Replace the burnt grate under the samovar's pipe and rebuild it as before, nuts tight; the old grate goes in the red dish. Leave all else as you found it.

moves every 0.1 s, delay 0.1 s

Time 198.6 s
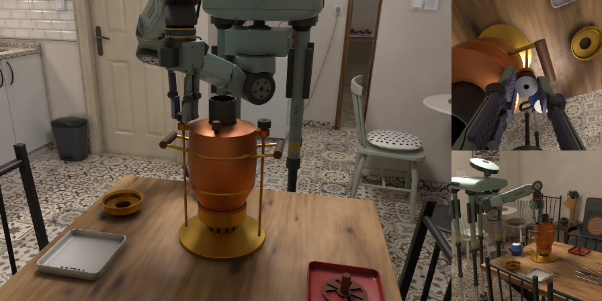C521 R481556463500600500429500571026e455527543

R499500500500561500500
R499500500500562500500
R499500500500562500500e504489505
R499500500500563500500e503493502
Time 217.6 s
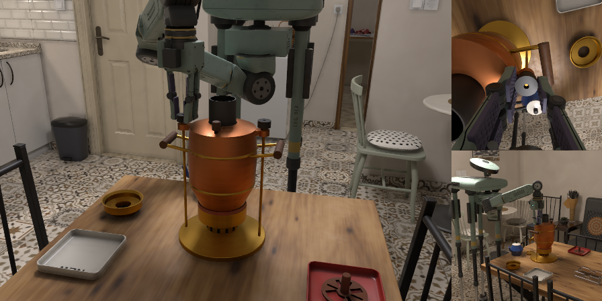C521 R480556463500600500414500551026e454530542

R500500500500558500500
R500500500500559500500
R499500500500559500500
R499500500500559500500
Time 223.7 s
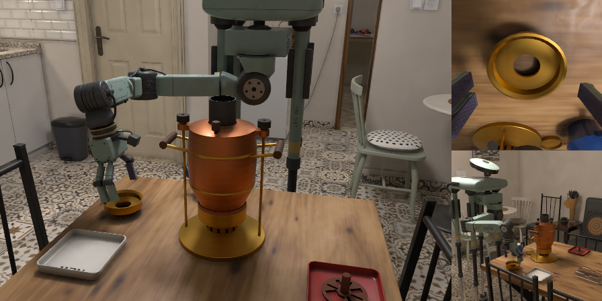C521 R438616486522597495521500598120e436566578

R500519500
R500515500
R500512500
R500507500
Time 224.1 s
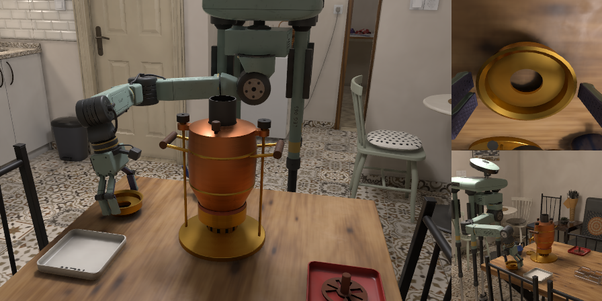C521 R438624486522597495521500598120e436570579

hold
hold
R500500500500500500473
hold
hold
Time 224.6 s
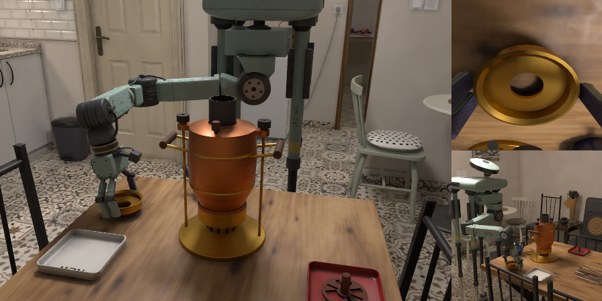C521 R438625486522597495521500598115e436571579

hold
hold
hold
hold
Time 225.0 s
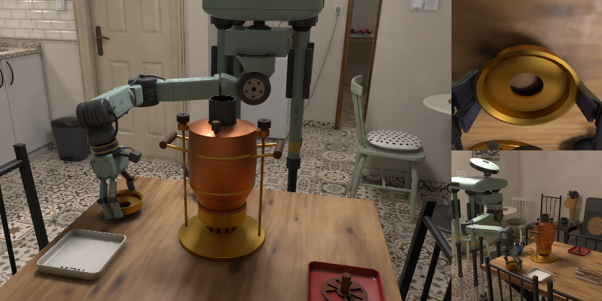C521 R438625486522597495521500598104e436571579

hold
R500499500
R500492500
R500485500
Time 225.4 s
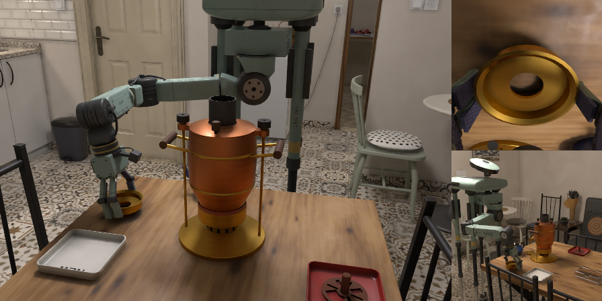C521 R438625486522597495521500598103e436571579

R500480500
R500481500
R500488500
R500495500
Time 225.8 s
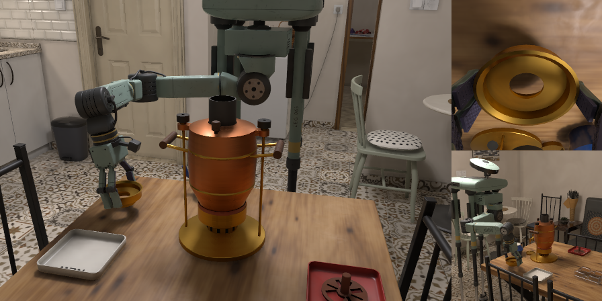C521 R438617486522597495521500598103e436567578

hold
hold
R500488500
R500474500
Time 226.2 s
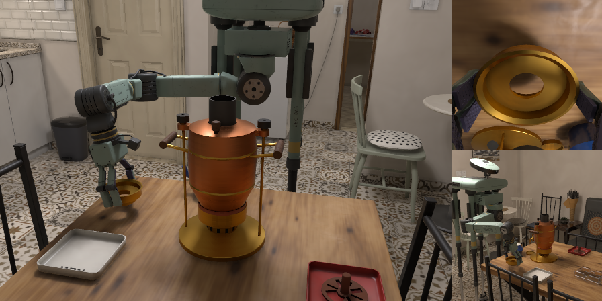C521 R438616486522597495521500598103e436566578

R500458500
R500449500
R500445500
R500443500e506459496
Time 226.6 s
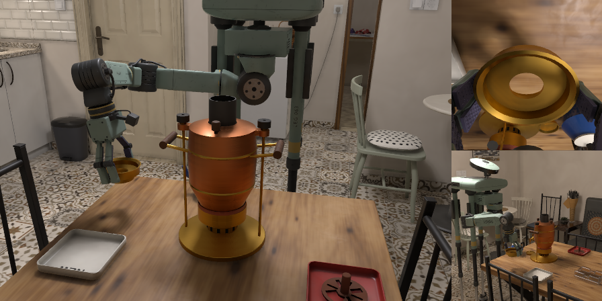C521 R438596486522597495521500598103e437556577

R500441500e508456495
R501441500e509462493
R501444500
R500444500
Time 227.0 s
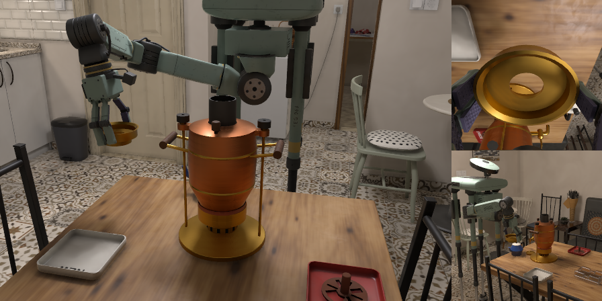C521 R438571486522597495521500598103e440540574

R501444500
R504443498
R511445495
R519450491
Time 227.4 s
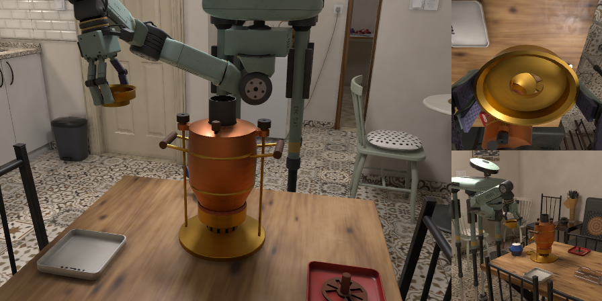C521 R439550486522597495521500598103e444531569

R531459486
R541471482
R549483478
R551493477
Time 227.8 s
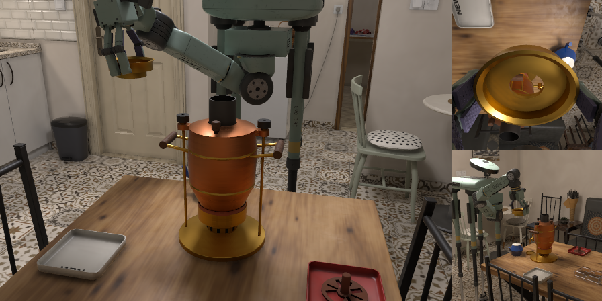C521 R456534479522598495521500598103e452520559

R552499476
R552501477
R551501477e512493481
R551501477e514492480
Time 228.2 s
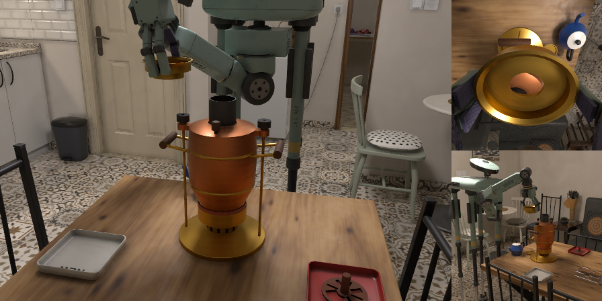C521 R476534470522598496521500598103e455519552

R550501477e515496476
R549502478e515501473
R540501482
R530500487
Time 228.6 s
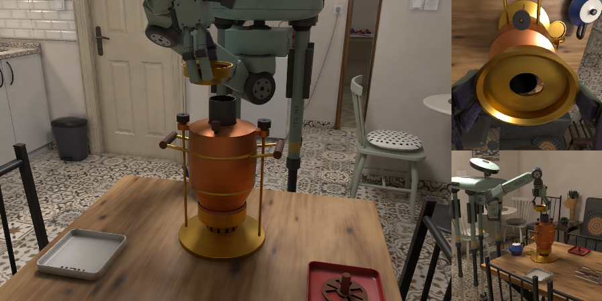C521 R499535460522598496521500598103e463517540

R516500493
hold
hold
hold
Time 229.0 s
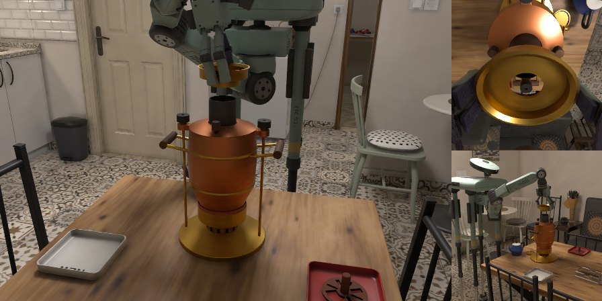C521 R503535458522597495522500598103e465517538

hold
R500499500
R500503500
R499510499
R499516499
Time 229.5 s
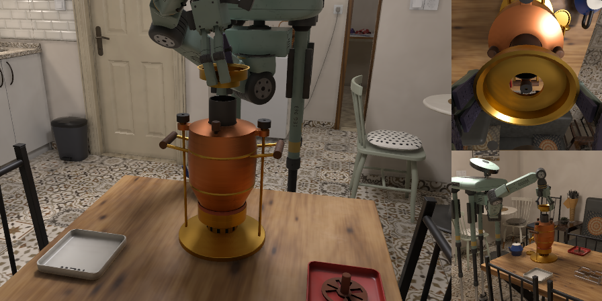C521 R503536458522597495521500598103e465517538

R499516499
R500514500
R500511500
R500511500
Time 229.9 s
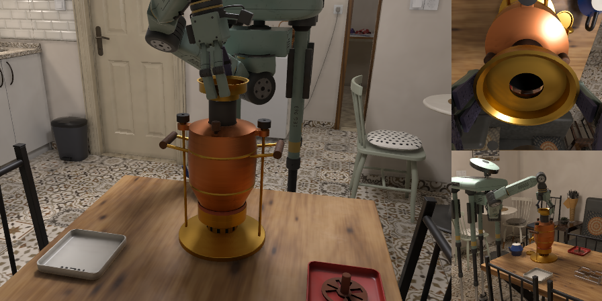C521 R503543458522597495521500598103e462520538

R499510500
R500508500
hold
hold
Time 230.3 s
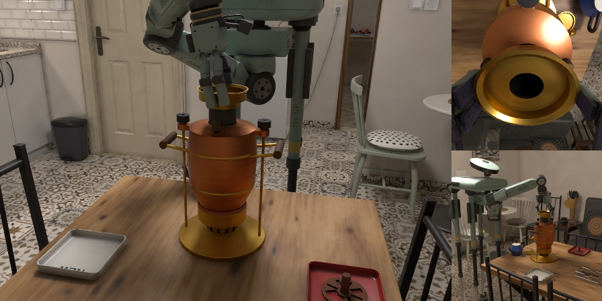C521 R503546458522597495521500598103e461522539

hold
R500501500500500500517
hold
hold
hold
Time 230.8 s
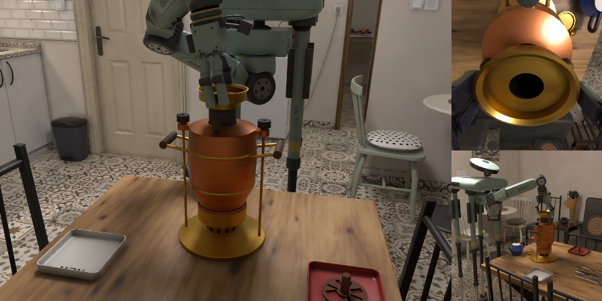C521 R503547458522597495521500598112e460522539

hold
hold
R500494500
R500482500
R498471506
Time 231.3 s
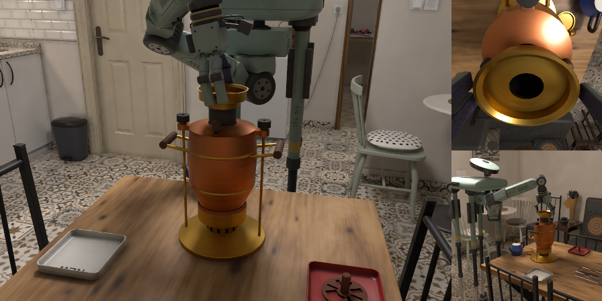C521 R503545458522597495521500598120e462521539

R496466515500500499500
R490472528499500498500
R486486541499500497500
R482497550500500496500
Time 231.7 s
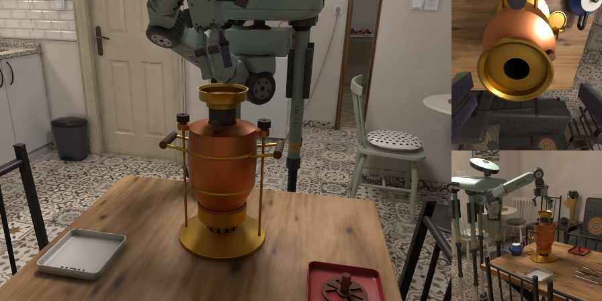C521 R500533466524597494521501598120e459517547

R482501552500499496500e475509549
R483503552500499496500
R483505553500500496500
R482510552500500495500
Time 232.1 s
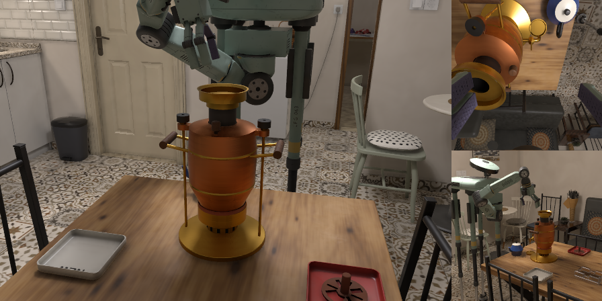C521 R493533485528596493521501598120e451520563

R483517549500499495500
R486527543500499494500
R488537537500500494500e487535544
R491545528500500495500e494526546
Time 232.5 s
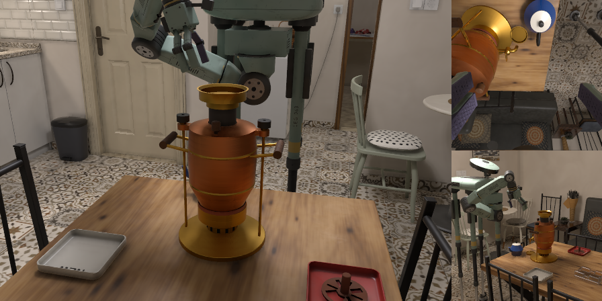C521 R486542507536593492521501598120e441536588

R494550519500499496500e497525538
R497554511500499496500e495534526
R498555504500500496500e494539516
R499556501500500496500e495539512
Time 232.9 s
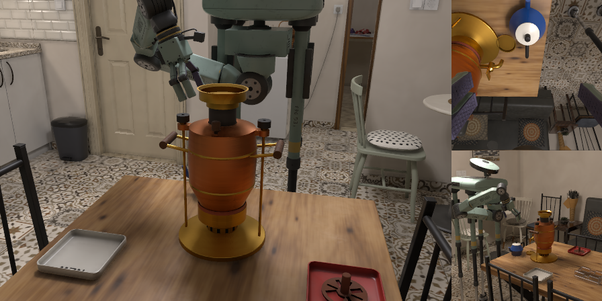C521 R483560514541591491520500598120e440545598

R500555500499500497500e498536511
R500554500499500497500
R500554500499500497500
R500547500499500498500
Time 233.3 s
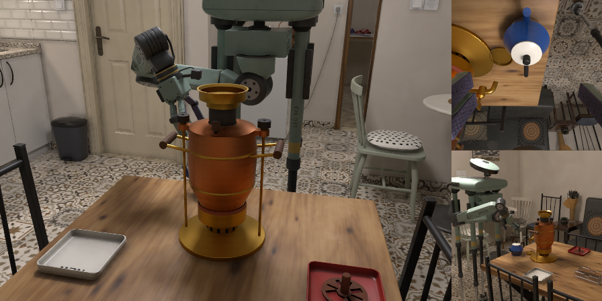C521 R483587514547588491520500598120e439565604

R500538500499500498500
R500523500
R500511500
hold
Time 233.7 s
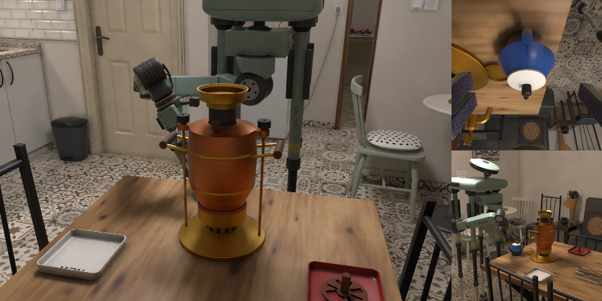C521 R483601514549586490520500598120e439574606

hold
hold
hold
R504508499501500502500
R509516498501500505500
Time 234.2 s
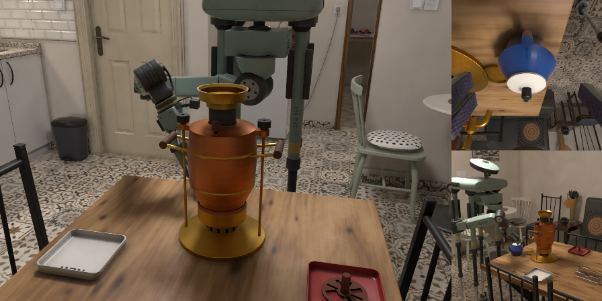C521 R483601514549587490520500598120e439573606

R514522497501500506500
R514524497502501507500
R514525497502501507500
R514524497501501507500
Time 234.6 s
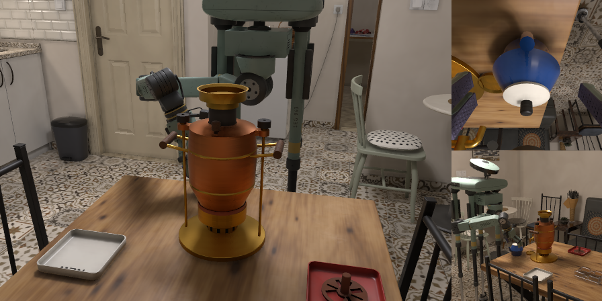C521 R488609513542590491521500598120e439573603

R512520497501501506500
R510516498501500504500
R507512498
R505510498
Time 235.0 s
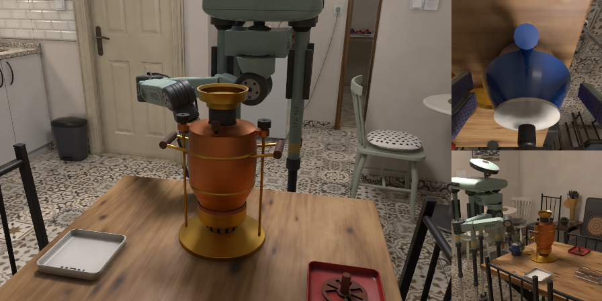C521 R494619512534594493521500598120e438573598

R504505499
R502502500
hold
R500500500500500500472
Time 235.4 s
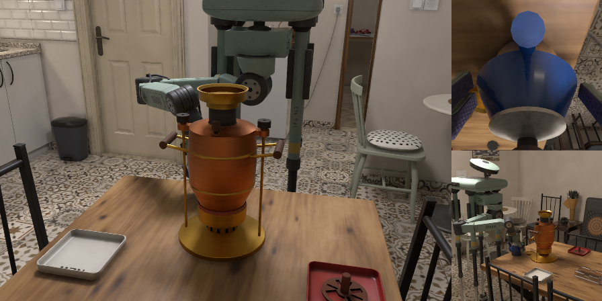C521 R495621512534594493521500598120e438574598

hold
hold
hold
hold
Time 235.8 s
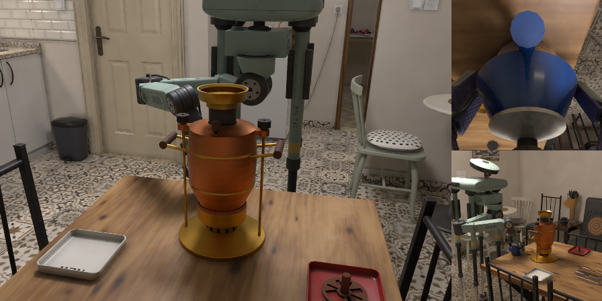C521 R495621512534594493521500598105e438574598

hold
hold
hold
R500499500
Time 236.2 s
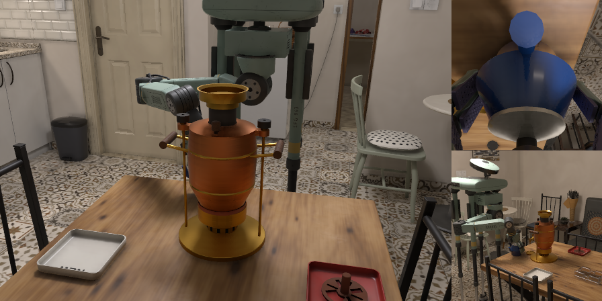C521 R495621512534594493521500598104e438574598

R500492500
R500485500
R500480500
R500480500
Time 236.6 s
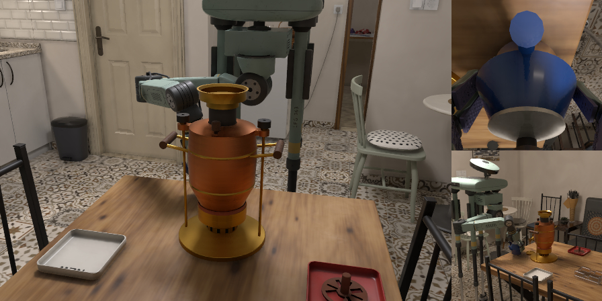C521 R495617512534594493521500598104e437572598

R499487500
hold
R500499500
hold
R500497500
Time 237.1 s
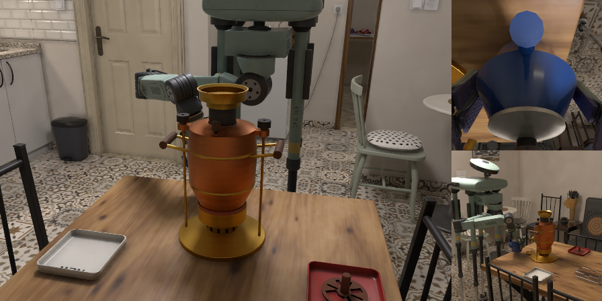C521 R495613512534594493521500598104e437570597

R500488500
R500475500
R500461500
R500452500
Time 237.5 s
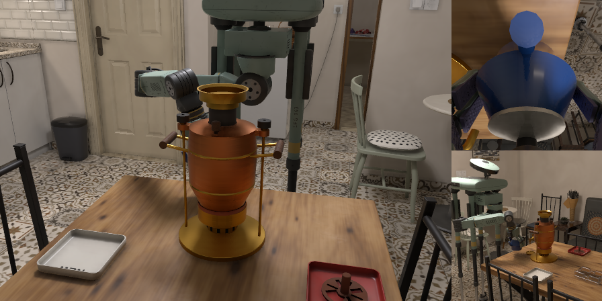C521 R495608512534594493521500598104e437567597

R500446500
R500446500
R500445500e503468492
R500444500e504467493
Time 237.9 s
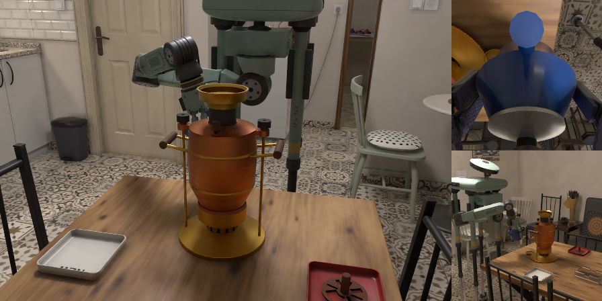C521 R495586512533594493522500598104e437556594

R500446500e505469492
R500446500e506471491
R500444500500499500500e507470490
R500445499e508470489
